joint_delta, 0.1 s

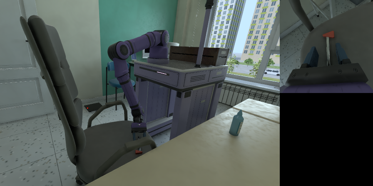R joints -12 98 16 98 149 53 -29, 650 260 530, 38 68 -63, 87 -49 0, 52. Camera 1093 815 1086, -58 -75 -33, -80 60 5

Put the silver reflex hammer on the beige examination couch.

R494521501466497490507500
